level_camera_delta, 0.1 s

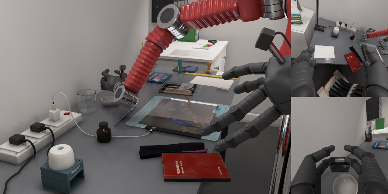R -150 370 1276, -34 -9 94, 92 19 35, 22, tips 18 -19 146, 18 19 146, -18 21 147, -18 -21 147. L 139 194 476, -63 57 52, 40 -34 85, 126, tips 18 74 147, 18 -74 147, -18 -74 147, -18 74 147. Camera 1264, 0 35 94, 100 0 0

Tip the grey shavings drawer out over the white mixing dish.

R503503492512503503501t500500500i500500500m500464482r500536482 L500500500500500500500
